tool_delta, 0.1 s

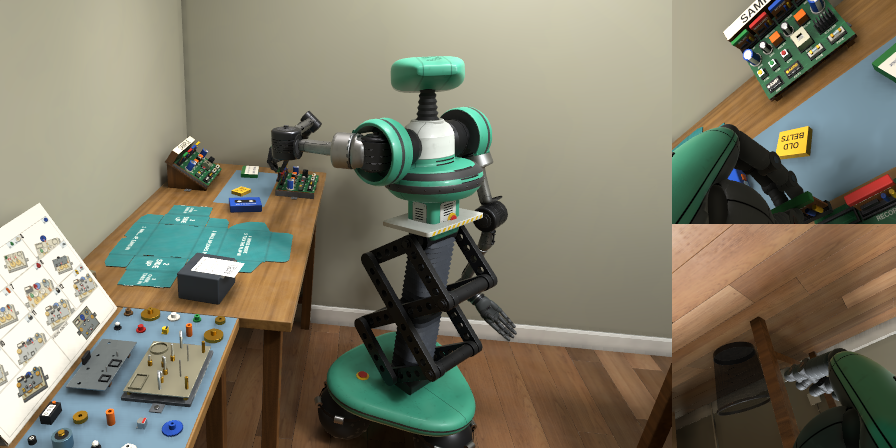R 695 1095 1611, 39 1 -92, 60 75 26, 96, tips 15 -12 123, 21 106 124, 4 106 125, -13 107 122, -28 104 102. L -172 641 1922, -5 100 -3, 100 5 3, 4, tips 15 -36 124, 24 -53 126, 7 -56 125, -10 -43 55, -22 -42 51. Base. Camera 1546, 3 41 91, 100 -7 0

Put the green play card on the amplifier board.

R500500500t500500500i500500500m500500500r500500500l500500500 L509505517501500495497t502488496i498507497m500505498r500500500l500500500 B500500500
